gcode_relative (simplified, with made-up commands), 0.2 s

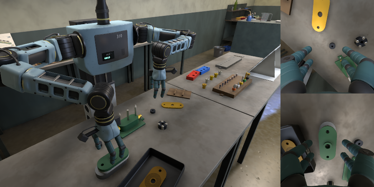R 450 -291 88, 0 0 -100, -100 2 0, 69, tips 19 -43 131, 19 43 131, -19 43 131, -19 -43 131. L 330 99 129, -9 1 -100, 79 -60 -8, 71, tips 19 43 128, 19 -44 130, -19 -45 130, -19 45 130. Base. Camera 834 -503 554, -63 60 -49, 70 72 -2

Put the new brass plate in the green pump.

T1 G91 G1 X0.0 Y0.4 Z0.1 A0.0 B0.0 C0.0 S69.8
T2 G91 G1 X8.1 Y29.1 Z-7.4 A0.0 B-1.3 C-3.7 S53.3
T2 M100 (thumb) 0.0 -2.8 -3.2
T2 M100 (index) 0.0 5.6 -7.2
T2 M100 (middle) 0.0 5.9 -7.4
T2 M100 (ring) 0.0 -6.3 -7.2
